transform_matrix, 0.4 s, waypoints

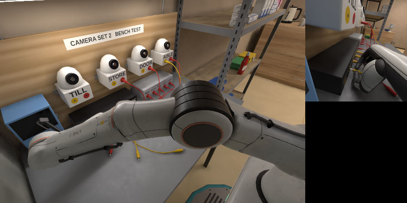R 733 248 813, 45 -27 -85, -7 -96 27, 0, tips 22 53 154, 26 78 157, 9 64 89, -14 62 79, -31 60 72. Base. Camera 240 401 1344, 55 -55 -63, -71 -71 0
matrix: 0.889 -0.065 0.454 0.733 0.066 -0.961 -0.267 0.248 0.454 0.267 -0.850 0.813; gripper: 0.000; thumb: 0.022 0.053 0.154; index: 0.026 0.078 0.157; middle: 0.009 0.064 0.089; ring: -0.014 0.062 0.079; little: -0.031 0.060 0.072
base: 0.000 0.000 0.000

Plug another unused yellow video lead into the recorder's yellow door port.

matrix: 0.886 -0.068 0.458 0.736 0.064 -0.962 -0.267 0.249 0.459 0.266 -0.848 0.817; thumb: 0.030 0.077 0.140; index: 0.032 0.054 0.140; ring: -0.015 0.062 0.079
